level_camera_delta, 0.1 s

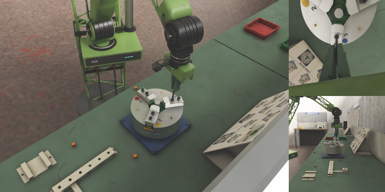R 127 650 662, 0 100 0, -52 0 85, 5. Base. Camera 838, 2 72 70, 100 -2 0

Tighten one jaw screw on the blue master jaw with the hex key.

R500500499499540500495 B500500500
